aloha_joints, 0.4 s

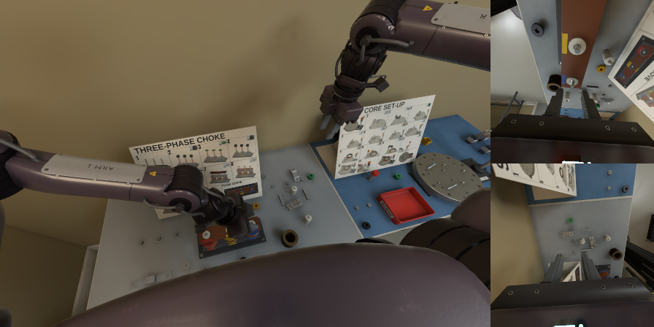R joints 135 61 -132 104 -84 19 36, 456 -356 312, 0 0 -100, -100 0 0, 33. L joints 89 22 -116 123 -37 -17 90, 293 -82 148, 1 -50 -87, 100 1 0, 33. Torso joints 872. Base. Camera 126 -20 712, 55 -14 -82, -24 -97 0
[1.555, 0.383, -2.018, 2.148, -0.646, -0.304, 1.571, 0.30, 2.364, 1.068, -2.311, 1.823, -1.463, 0.335, 0.635, 0.30, 0.872, 0.000, 0.000, 0.000]

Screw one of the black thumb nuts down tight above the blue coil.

[1.590, 0.393, -1.978, 2.179, -0.691, -0.278, 1.619, 0.39, 2.363, 1.067, -2.311, 1.822, -1.462, 0.335, 0.635, 0.30, 0.872, 0.000, 0.000, 0.000]
